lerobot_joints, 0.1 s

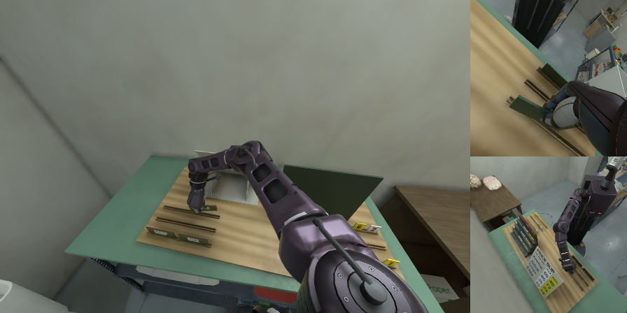R joints 83 27 -121 57 129 -66 -116, 522 -174 83, 16 -17 -97, -64 73 -23, 0, tips 11 33 105, 20 43 106, 5 46 105, -8 34 53, -17 33 48. Torso joints 790. Base. Camera 121 -53 682, 63 -46 -63, -59 -81 0
{"j1.pos": 83.0, "j2.pos": 27.4, "j3.pos": -120.9, "j4.pos": 57.0, "j5.pos": 129.3, "j6.pos": -66.4, "j7.pos": -116.2, "grip.pos": 0, "thumb_x.pos": 11.3, "thumb_y.pos": 32.6, "thumb_z.pos": 105.0, "index_x.pos": 19.7, "index_y.pos": 43.1, "index_z.pos": 105.7, "middle_x.pos": 5.0, "middle_y.pos": 46.4, "middle_z.pos": 105.1, "ring_x.pos": -8.4, "ring_y.pos": 33.5, "ring_z.pos": 52.7, "little_x.pos": -17.4, "little_y.pos": 32.6, "little_z.pos": 48.2, "t1.pos": 789.6, "forward.pos": 0.0, "left.pos": 0.0, "turn_left.pos": 0.0}

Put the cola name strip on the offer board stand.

{"j1.pos": 89.1, "j2.pos": 29.8, "j3.pos": -122.5, "j4.pos": 67.2, "j5.pos": 125.6, "j6.pos": -64.4, "j7.pos": -108.2, "grip.pos": 0, "thumb_x.pos": 13.4, "thumb_y.pos": 44.7, "thumb_z.pos": 100.9, "index_x.pos": 18.4, "index_y.pos": 39.2, "index_z.pos": 103.4, "middle_x.pos": 5.0, "middle_y.pos": 41.4, "middle_z.pos": 103.1, "ring_x.pos": -8.4, "ring_y.pos": 33.6, "ring_z.pos": 51.3, "little_x.pos": -16.7, "little_y.pos": 32.5, "little_z.pos": 47.5, "t1.pos": 789.6, "forward.pos": 0.0, "left.pos": 0.1, "turn_left.pos": 0.0}
